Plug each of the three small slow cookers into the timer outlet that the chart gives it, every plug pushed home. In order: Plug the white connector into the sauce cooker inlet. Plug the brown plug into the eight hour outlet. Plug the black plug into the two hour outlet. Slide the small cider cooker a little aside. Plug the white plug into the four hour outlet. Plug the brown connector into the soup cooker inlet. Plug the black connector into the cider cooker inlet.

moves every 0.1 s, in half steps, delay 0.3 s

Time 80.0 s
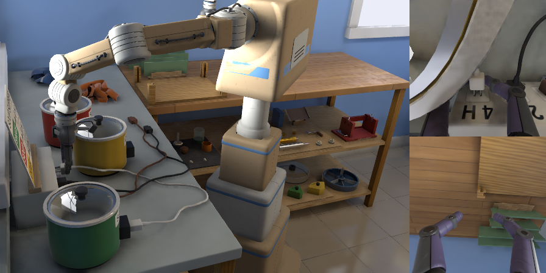C526 R513630781498600506408500460058t500463646i500537646e560550749 L408670529493600499540501408021t500518645i500480646e460572521

hold
hold
hold
hold
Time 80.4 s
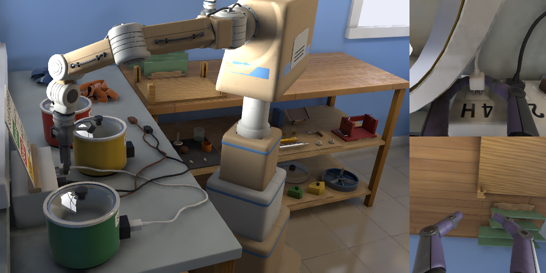C526 R513630781498600506408500460058t500463646i500537646e559550749 L408670529493600499540501408021t500518645i500480646e459572521

L498496498
L494496496
L490496496
L488496496
L488496494
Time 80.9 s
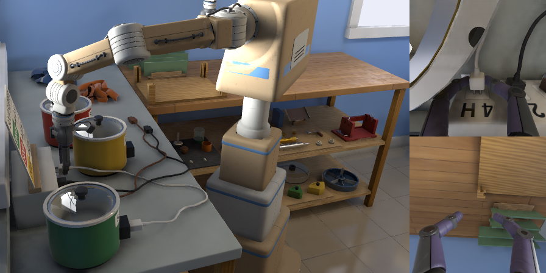C526 R513630781498600506408500460058t500463646i500537646e559550749 L407670529494600499540501408021t500518645i500480646e459573522

L486496494
L484496494
L482498492
L482496492
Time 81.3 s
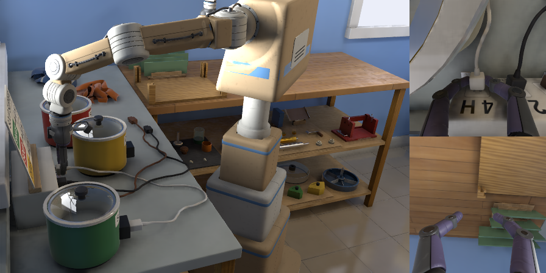C526 R513630781498600506408500460058t500463646i500537646e559550749 L406670528494600499540501408021t500518645i500480646e458573524

hold
hold
L490496496
Lt500472485i500541476
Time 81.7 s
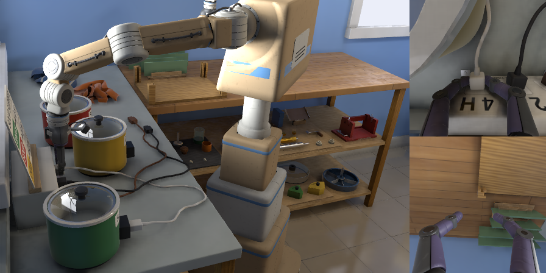C526 R513630781498600506408500460058t500463646i500537646e559550749 L404670528495600499540501408021t500518645i500480646e457574527

L494496498t500486494i500521491
L500496500t500501500i500500501
L502496500t500502500i500498500
Lt500503500i500495500
L504498498t500507500i500492500
Lt500508500i500493500
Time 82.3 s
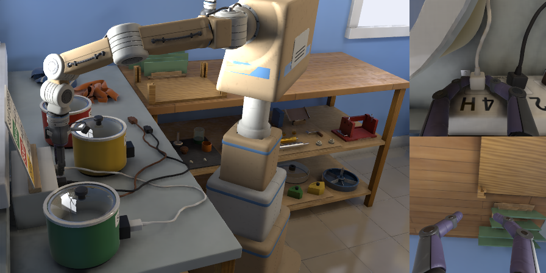C526 R513630781498600506408500460058t500463646i500537646e559550749 L404670528494600498540501408023t500520646i500480646e457574526

Lt500506500
Lt500502500i500498500
hold
L506496500
